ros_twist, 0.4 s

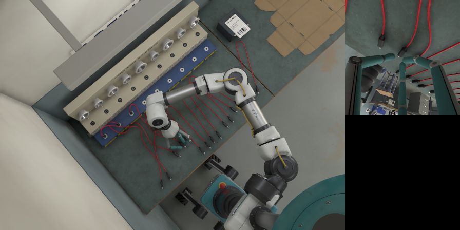R 429 -67 33, -52 -3 -85, 7 -100 0, 14, tips 0 -27 199, 6 3 200, -6 4 199. Base. Camera 381 68 1525, 12 -13 -98, -76 -64 0

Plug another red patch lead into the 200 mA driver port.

twist: {linear: {x: 0.015, y: -0.002, z: -0.022}, angular: {x: -0.01, y: 0.02, z: 0.12}}
gripper: {position: 0.013}
thumb: {thumb_x: 0.000, thumb_y: 0.000, thumb_z: 0.000}
index: {index_x: 0.000, index_y: 0.000, index_z: 0.000}
middle: {middle_x: 0.000, middle_y: 0.000, middle_z: 0.000}
cmd_vel: {linear: {x: 0.000, y: 0.000}, angular: {z: 0.000}}
